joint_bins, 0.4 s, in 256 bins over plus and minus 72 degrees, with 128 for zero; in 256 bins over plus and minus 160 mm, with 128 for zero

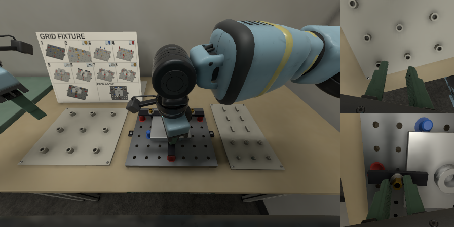R joints 138 16 -94 111 106 -84 -11, 395 -4 79, -1 0 -100, 97 26 -1, 20. L joints 138 71 -82 114 106 -109 16, 425 365 159, 0 0 -100, -51 -86 0, 29. Torso joints 341. Base. Head 0 48. Camera 214 0 384, 67 0 -74, 0 -100 0

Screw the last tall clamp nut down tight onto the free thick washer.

122 128 134 128 124 122 48 47 128 128 128 128 128 128 128 67 129 128 128 128 128 128
